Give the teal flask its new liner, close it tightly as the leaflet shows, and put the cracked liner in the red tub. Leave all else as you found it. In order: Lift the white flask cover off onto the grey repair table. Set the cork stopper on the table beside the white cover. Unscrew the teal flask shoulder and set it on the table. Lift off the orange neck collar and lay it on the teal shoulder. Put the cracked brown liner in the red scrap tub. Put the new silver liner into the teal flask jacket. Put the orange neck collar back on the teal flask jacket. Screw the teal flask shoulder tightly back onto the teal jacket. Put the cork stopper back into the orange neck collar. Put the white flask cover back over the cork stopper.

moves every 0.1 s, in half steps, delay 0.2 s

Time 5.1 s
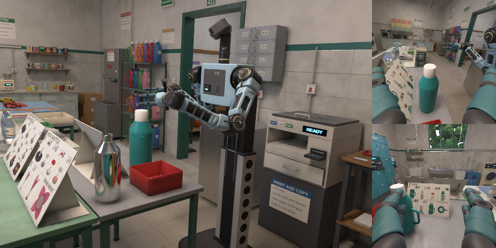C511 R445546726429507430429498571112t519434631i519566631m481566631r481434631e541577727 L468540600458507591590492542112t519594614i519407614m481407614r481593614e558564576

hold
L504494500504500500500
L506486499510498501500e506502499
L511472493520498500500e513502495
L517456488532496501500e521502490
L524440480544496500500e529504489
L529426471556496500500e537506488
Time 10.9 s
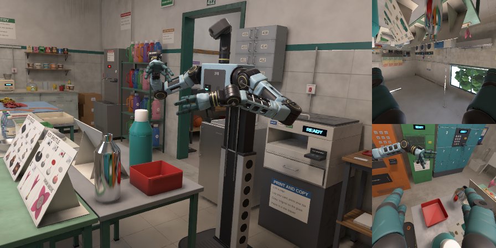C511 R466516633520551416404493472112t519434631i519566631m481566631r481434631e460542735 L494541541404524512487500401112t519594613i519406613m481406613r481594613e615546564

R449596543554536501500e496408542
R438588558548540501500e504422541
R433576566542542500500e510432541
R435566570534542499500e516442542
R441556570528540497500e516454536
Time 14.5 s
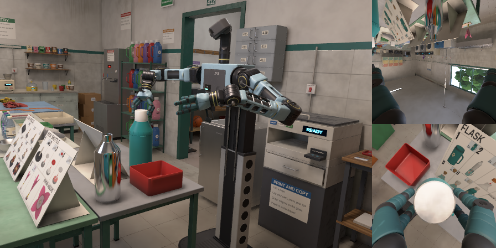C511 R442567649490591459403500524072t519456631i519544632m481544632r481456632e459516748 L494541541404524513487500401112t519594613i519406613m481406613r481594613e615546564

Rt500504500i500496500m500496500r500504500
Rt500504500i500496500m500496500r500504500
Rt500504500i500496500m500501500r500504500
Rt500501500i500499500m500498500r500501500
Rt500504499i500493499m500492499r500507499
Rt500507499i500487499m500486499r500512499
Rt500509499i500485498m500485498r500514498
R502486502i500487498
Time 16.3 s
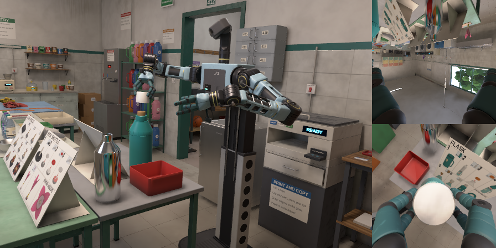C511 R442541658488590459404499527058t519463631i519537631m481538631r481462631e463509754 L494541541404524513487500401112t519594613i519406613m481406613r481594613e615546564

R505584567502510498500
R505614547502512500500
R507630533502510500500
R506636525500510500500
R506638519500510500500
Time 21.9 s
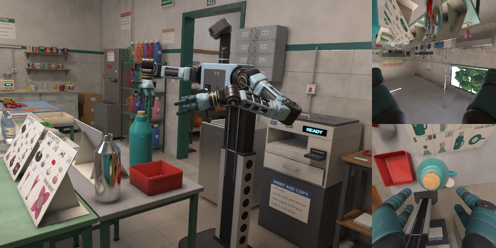C511 R446554653498600498451501587084t518450631i519550631m481550631r481450631e452510730 L494541541404524512487500401112t519594613i519406613m481406613r481594613e615545564

R492500495500502500500
hold
hold
hold
hold
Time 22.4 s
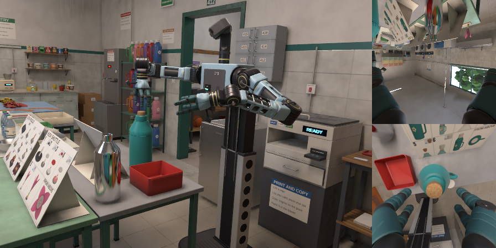C511 R442554649500600500453500588084t518450631i519550631m481550631r481450631e451510724 L494541541404524512487500401112t519594613i519406613m481406613r481594613e615546564

hold
R502512502t500511500i500488500m500488500r500511500
R500528502t500512500
R500546502t500511500i500488500m500488500r500511500
R500554502t500511500i500488500m500488500r500511500
R500554502t500512500i500488500m500488500r500511500
R500546502t500506500i500490500m500494500r500511500
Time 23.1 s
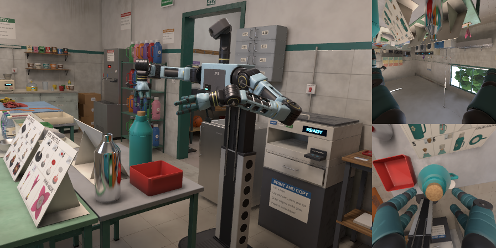C511 R442557649500600500454500589063t518461631i519540631m481539631r481459631e451512724 L494541541404524513487500401112t519594613i519406613m481406613r481594613e615546564

R502530502t500504499i500494499m500494499r500506499
Rt500503500i500497500m500497500r500504500
Rt500504499i500496499m500496499r500504499
Rt500506499i500491498m500491498r500509498
Rt501500500i500500501m500499500r500501500
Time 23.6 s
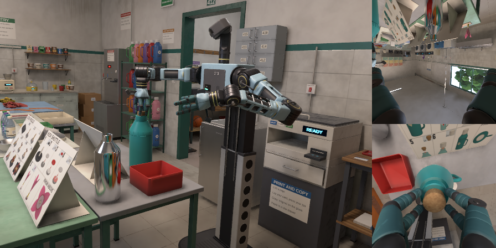C511 R441566648500600500453500589040t518471631i519528631m481529631r481471631e451515725 L494541541404524513487500401112t519594613i519406613m481406613r481594613e615546564

Rt500499501i500502501
Rt500503501i500497501m500497501r500503501
R500500504m500496501
Rt500505500
Rt500505500i500495500m500496500r500505500
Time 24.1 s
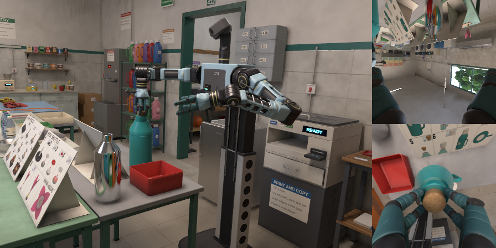C511 R441566648500600500453500589035t519474631i519525631m481525631r481474631e451515725 L494541541404524513487500401112t519594613i519406613m481406613r481594613e615546564

R502498502t500505500i500499500m500495500r500501500
Rt500502499i500498499m500497499r500502499
Rt500504498i500492497m500493497r500507497
Rt500507497i500487496m500488496r500513496
Rt500508497i500486495m500486495r500514495
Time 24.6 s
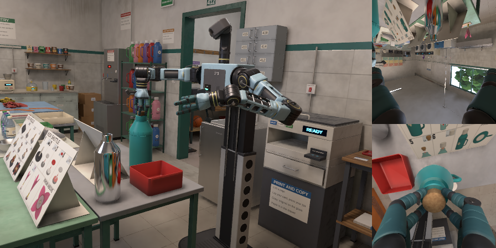C511 R441566649500600500454500589025t519480632i519521631m481521632r481478631e451515725 L494541541404524513487500401112t519594613i519406613m481406613r481594613e615546564

Ri500488496r500512496
R502488502m500488496
R502466502r500511497e498482498
R499452508500504500500e500476498
R496448518500510500500
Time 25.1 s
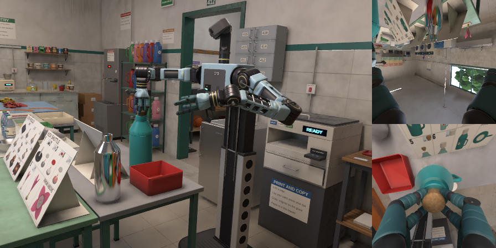C511 R441566649500600500453500589021t519481630i519518630m481519630r481481630e451515725 L494541541404524513487500401112t519594613i519406613m481406613r481594613e615546564

R493460533500520500500
R487476549500532500500
R482492562500542500500
R479504570500546500500
R479512572500548500500
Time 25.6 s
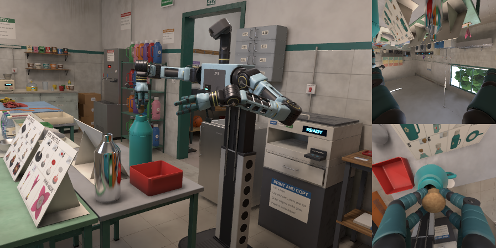C511 R440557652500600500462500592020t519481630i519517630m481519630r481482630e452511728 L494541541404524513487500401112t519594613i519406613m481406613r481594613e615546564

R479518572500548500500
R479520572502548500500
R479522572502548498500
R479522572502550500500
R479522572500550500500i500492497r500508497
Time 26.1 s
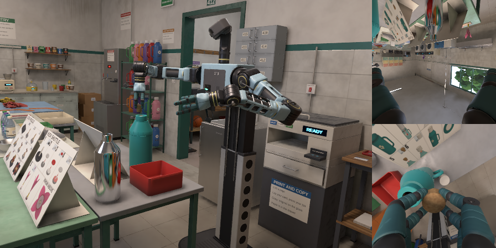C511 R435560666500600499494501600019t519481630i519516630m481519630r481483630e455512740 L494541541404524513487500401112t519594613i519406613m481406613r481594613e615546564

R481524572500550500500
R481526572500548500500
R481532572502548500500
R479538570502548500500
R479550568500548500500
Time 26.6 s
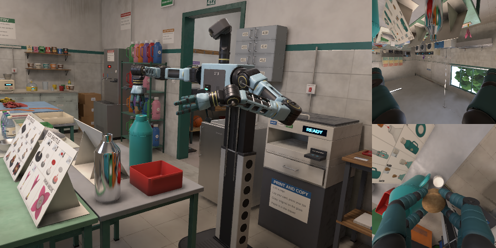C511 R431565681500600499529500596018t519481630i519516630m481519630r481483630e461514751 L494541541404524513487500401112t519594613i519406613m481406613r481594613e615546564

R479564568500548500500
R484586563500546500500
R487606553500542500500
R490622537502534502500
R496634524502524502500
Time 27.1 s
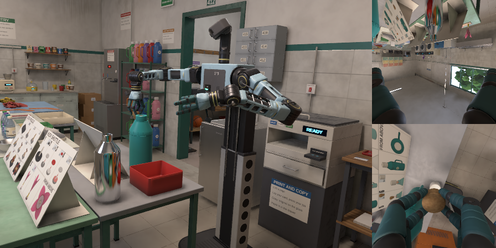C511 R426576694501600500559500581019t519481630i519516630m481519630r481483630e467516759 L494541541404524513487500401112t519594613i519406613m481406613r481594613e615546564

R499638510500516502500e486526480
R502640504500510502500t499507498i501492498m501487496r501507498e481528472
R504640500500508502500
R504640500500508502500
R504638500500508502500
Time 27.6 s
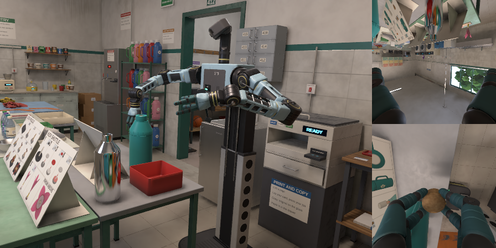C511 R424603699501600500573499569019t519481630i519516630m481519630r481483630e466521757 L494541541404524512487500401112t519594613i519406613m481406613r481594613e615546564

R504632500498508502500
R502614500498506502500
R502588500
R502564500500502502500
R502548498500502502500i501494498m501488496r501507498
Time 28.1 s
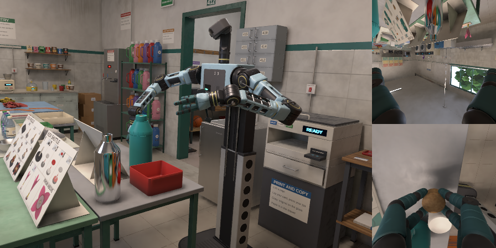C511 R425630699501600500577499564018t519481630i519515630m481519631r481483630e462530749 L494541541404524512487500401112t519594613i519406613m481406613r481594613e615545564

R502536498
hold
R502508500500500502500
Ri501492497m501488495r501508497
hold
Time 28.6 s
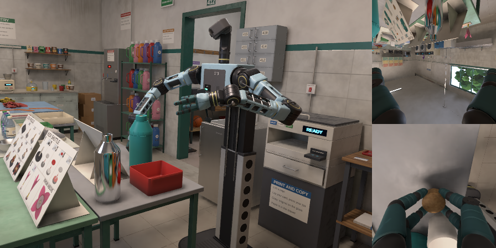C511 R425641699501600500578499563019t519481630i519516630m481519631r481482630e461536744 L494541541404524512487500401112t519594613i519406613m481406613r481594613e615546564

Ri501491497m501488496r501510497
Rt499505499i501493498m501491497r501508498 L502502504t500494504i500506504m500506504r500494504
Rt500502499i500497499m500497499r500503499 L496510520500504500500
R502498502t500499500i500501500m500501500r500499500 L490524541500506500500i500506504m500506504r500494504
Rt500497500i500503500m500503500r500497500 L483542569500508500500t500498501i500503502m500503502r500497502e501508506
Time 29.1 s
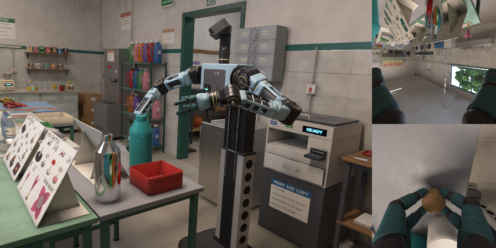C511 R425641699500600500578500563021t519481630i519518630m481519630r481481631e461536744 L494541541404524512487500401112t519593614i519407614m481407614r481593614e615546564

Rt500495500i500504500m500505500r500496500 L477556592500510500500t500499500e499508506
Rt499482500i500518500m500518500r500483500 L471566606500512500500
R500494500t499479500i500523500m500522500r500479500 L470570614500514500500
R500476500t499486500i500517500m500516500r500485500 L468570615500514500500t500502499
R500450498t500495500i500508500m500507500 L468572615500514500500
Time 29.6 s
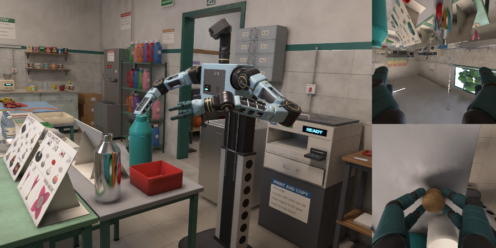C511 R425641699500600500578500563034t519474631i519524631m481525631r481474631e461535744 L490549554405524517482500402112t519585619i519414619m481414619r481586619e615547565

R501418486498500502500i500501500r500499500 L468572615500514500500
R501392468498502504500 L470572618500516500500
R501378450495502506500 L470572618500516500500
R500372438495502508500e497454514 L470572618500516500500
R501372430495502510500 L468572615500514500500
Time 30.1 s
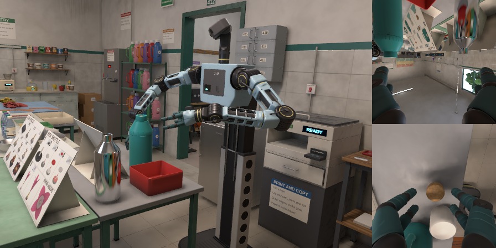C511 R425630697499600499578501563064t519460631i519540631m481540631r481460631e462531748 L482564577407524526473500404112t519587618i519414619m481414619r481586619e611554568

R500372426495502510500 L468572615500514498500
R500372424493502509500 L468572615500514498500
R500370424493502509500 L468572617500514498500
R500370424493502509500 L468572617498514500500
R502370424493502509500 L468572615498514500500e448544555
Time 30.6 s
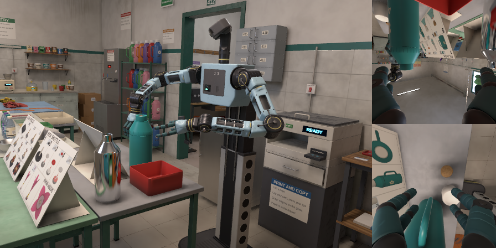C511 R424604684492600496578509561064t519460631i519540631m481540631r481460631e461523750 L475579601410524535464500407112t519587618i519414619m481414619r481586619e602566576

R502372424493502507500 L471570612498514500500e446538553
R504372422495502508500 L471566604500514498500e449532549
R512376419497504506500 L477558590500512498500
R524382418500504502500 L480548574500510498500
R546404422503504492500 L487534553
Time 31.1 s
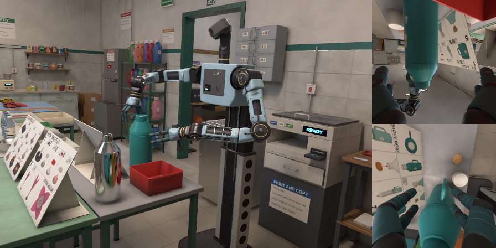C511 R424578668486599491579517560064t519460631i519540631m481540631r481460631e457517745 L468593624413524544455500411112t519587618i519414619m481414619r481586619e592575586

R565428430508502485500 L492524537
R576458441512502479500 L498514520500502500500
R577480454512500477500 L501506510500502500500
R562492468512500481500e491490453
R544496480507500487500
